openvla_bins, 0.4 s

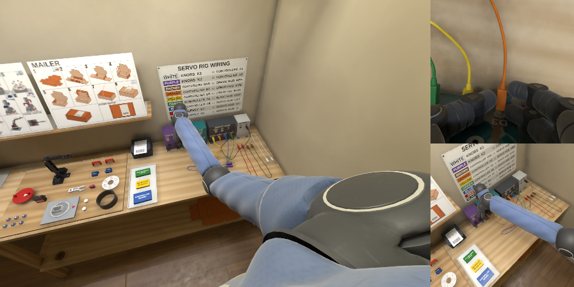R -196 -2 1250, 0 71 71, -94 23 -24, 10, tips 0 -18 176, 15 15 177, -15 13 177. Base. Head -34 45. Camera 944, 0 -70 -71

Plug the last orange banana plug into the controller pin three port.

131 140 122 131 137 139 15 128 130 129 128 126 129 128 129 129 128 128 128 128 128
